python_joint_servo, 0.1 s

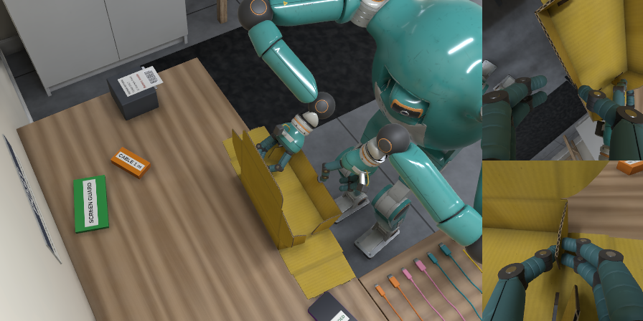R joints 114 53 -103 128 -156 85 29, 550 -100 38, 82 -2 -58, -4 -100 -2, 0, tips 0 -10 145, 12 5 144, -12 3 145. L joints 86 57 -45 131 -106 90 44, 438 67 85, 26 -30 -92, 69 -61 39, 40, tips 0 29 145, 12 -28 147, -12 -28 147. Torso joints 383. Base. Camera 1042 440 1199, -33 -43 -84, -81 59 2
right.servo_j([1.985, 0.931, -1.790, 2.236, -2.714, 1.492, 0.502])
right.gripper.move(0.000)
right.move_thumb(0.000, -0.010, 0.145)
right.move_index(0.012, 0.005, 0.144)
right.move_middle(-0.012, 0.003, 0.145)
left.servo_j([1.497, 1.001, -0.779, 2.287, -1.851, 1.562, 0.774])
left.gripper.move(0.040)
left.move_thumb(0.000, 0.029, 0.145)
left.move_index(0.012, -0.028, 0.147)
left.move_middle(-0.012, -0.028, 0.147)
torso.move(0.383)
base.move(0.000, 0.000, 0.000)

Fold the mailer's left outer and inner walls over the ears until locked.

right.servo_j([1.983, 0.930, -1.793, 2.226, -2.701, 1.481, 0.493])
right.move_thumb(0.000, 0.017, 0.129)
right.move_index(0.012, -0.014, 0.135)
right.move_middle(-0.012, -0.016, 0.135)
left.servo_j([1.605, 0.872, -0.869, 2.244, -1.898, 1.723, 1.166])
left.gripper.move(0.039)
